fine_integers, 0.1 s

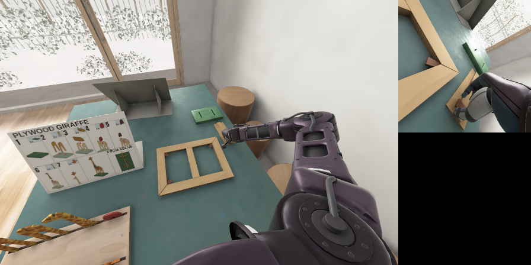R 502 -385 828, 1 -26 -97, 100 1 1, 13, tips 12 21 105, 13 57 105, 5 37 62, -8 34 55, -18 33 50. Base. Head -24 48. Camera 123 -35 1444, 61 -27 -75, -41 -91 0
50168,-38475,82827,20672,20858,-2684,1338,1233,2110,10485,1285,5743,10518,489,3673,6213,-838,3398,5533,-1807,3291,5011,0,0,0,-4205,8395

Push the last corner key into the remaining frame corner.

50113,-38475,82205,20681,20854,-2672,1326,1246,2101,10483,1266,5733,10592,480,3666,6214,-839,3398,5534,-1787,3293,5023,-1,-6,-1,-4175,8395
